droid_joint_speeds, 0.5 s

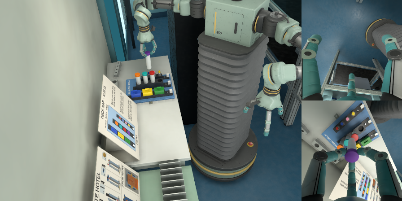R joints 84 80 -76 130 135 -120 22, 338 -383 274, 1 0 -100, 37 93 0, 29, tips 0 -23 146, 20 11 146, -19 11 146. L joints 84 65 -75 105 -133 124 -93, 455 382 272, 0 0 -100, 0 -100 0, 142, tips 0 82 147, 71 -41 147, -71 -41 147. Torso joints 511. Base. Camera 1297 593 1136, -51 -53 -67, -65 75 -11

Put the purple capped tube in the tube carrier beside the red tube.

[-0.07, -0.04, -0.03, 0.28, -0.12, 0.11, 0.24, 0.90, 0.000, 0.000, 0.000, 0.000, 0.000, 0.000, -0.001, -0.003, 0.002, 0.00, 0.00, 0.00, 0.00, 0.00, 0.00, 0.00, 0.00, 0.000, 0.000, 0.000, 0.000, 0.000, 0.000, 0.000, 0.000, 0.000, 0.000, 0.000, 0.000, 0.000]
